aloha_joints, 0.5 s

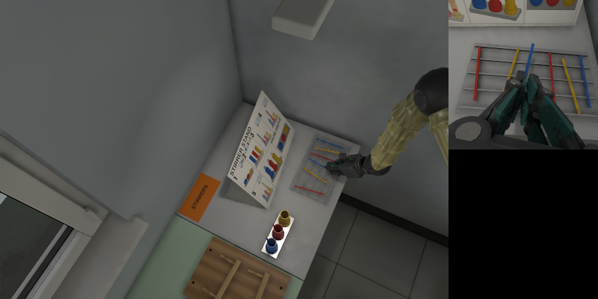R joints 120 42 -20 110 -47 37 13, 591 -611 83, 61 1 -79, -15 -98 -12, 5. Torso joints 802. Base. Camera 528 32 1467, 33 -34 -88, -86 -49 -13
[2.088, 0.739, -0.356, 1.923, -0.829, 0.640, 0.218, 0.04, 0.802, 0.000, 0.000, 0.000]

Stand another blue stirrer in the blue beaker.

[2.268, 0.740, -0.286, 2.094, -0.473, 0.474, 0.542, 0.00, 0.802, 0.000, 0.000, 0.000]
